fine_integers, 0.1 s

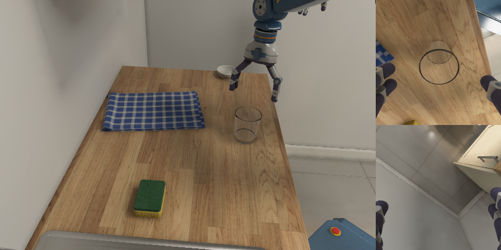R 693 -256 228, -2 7 -100, 5 100 7, 126, tips 0 -75 146, 12 74 147, -12 74 147. L 482 359 160, -5 13 -99, -95 -30 1, 109, tips 0 64 145, 12 -63 147, -12 -63 147. Camera -14 1048 646, 60 -53 -60, -65 -76 2
69296,-25559,22773,-694,-31141,-1115,12610,0,-7494,14556,1151,7376,14669,-1152,7377,14668,48159,35921,15991,-24687,18049,1862,10950,0,6388,14530,1152,-6271,14659,-1151,-6272,14659

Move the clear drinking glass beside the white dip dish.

69379,-25566,22758,-696,-31143,-1107,12610,0,-7487,14559,1151,7360,14675,-1151,7360,14675,47996,36489,15782,-24192,18478,1787,10949,0,6399,14501,1152,-6330,14649,-1151,-6330,14649
